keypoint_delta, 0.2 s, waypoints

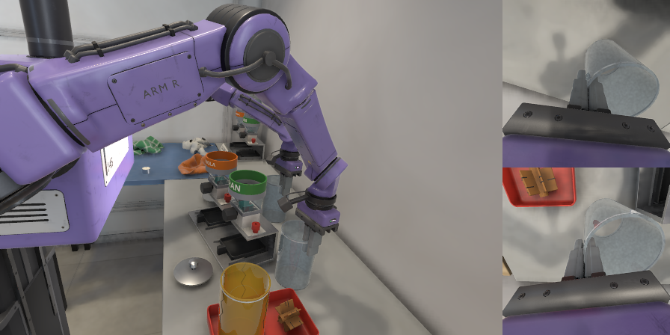R 178 408 542, 0 100 0, -48 0 88, 6. L 151 409 856, 0 100 0, -49 0 87, 6. Base. Camera 538, 3 36 93, 100 -8 0

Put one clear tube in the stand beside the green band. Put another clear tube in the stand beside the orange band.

R501494499496500506502500495 L500493500503500495498500505 B500500500
